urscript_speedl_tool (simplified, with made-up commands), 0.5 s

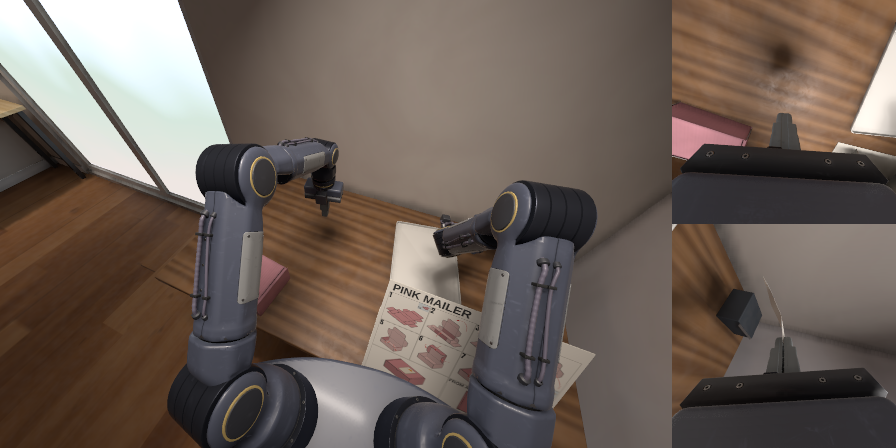R 496 575 477, 88 24 40, 11 -94 33, 0. L -36 588 559, 0 100 0, 98 0 -21, 0. Base. Head 11 49. Camera 805, 0 76 65, 100 0 0

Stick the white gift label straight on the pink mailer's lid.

right: speedl(in_tool([0.130, 0.056, -0.187, -0.02, 0.12, -0.03]), a=5)
right: rq_move(254)
left: speedl(in_tool([0.000, -0.001, 0.000, 0.00, 0.00, 0.00]), a=5)
left: rq_move(255)
set_base([0.000, 0.000, 0.000])
set_head([0.00, 0.00])
